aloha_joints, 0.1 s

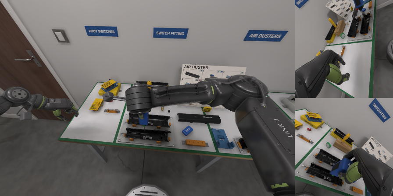R joints 90 8 -88 113 54 -104 106, 412 52 234, 2 1 -100, 99 -10 2, 36, tips 13 21 124, 21 71 126, 5 73 126, -13 63 120, -28 88 110. L joints 31 85 -40 92 115 -57 -57, 421 441 145, 0 1 -100, -63 77 1, 18, tips 15 -24 124, 15 -70 125, 6 -43 74, -10 -40 66, -22 -39 60. Torso joints 462. Base. Camera 105 9 634, 71 5 -70, 7 -100 0
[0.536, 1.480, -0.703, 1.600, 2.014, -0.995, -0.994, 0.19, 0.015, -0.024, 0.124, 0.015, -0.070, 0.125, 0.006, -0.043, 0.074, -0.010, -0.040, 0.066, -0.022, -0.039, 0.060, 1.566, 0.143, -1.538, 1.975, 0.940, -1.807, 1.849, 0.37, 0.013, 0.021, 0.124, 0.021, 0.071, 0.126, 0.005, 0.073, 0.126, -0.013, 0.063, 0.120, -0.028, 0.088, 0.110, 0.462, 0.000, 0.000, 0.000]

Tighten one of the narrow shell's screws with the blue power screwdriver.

[0.594, 1.485, -0.771, 1.600, 2.024, -0.986, -0.999, 0.19, 0.015, -0.023, 0.124, 0.015, -0.070, 0.125, 0.006, -0.043, 0.074, -0.010, -0.040, 0.066, -0.022, -0.039, 0.060, 1.600, 0.091, -1.578, 1.989, 1.010, -1.878, 2.057, 0.21, 0.016, 0.063, 0.107, 0.020, 0.045, 0.117, 0.005, 0.056, 0.120, -0.012, 0.057, 0.118, -0.028, 0.089, 0.110, 0.464, 0.000, 0.000, 0.000]
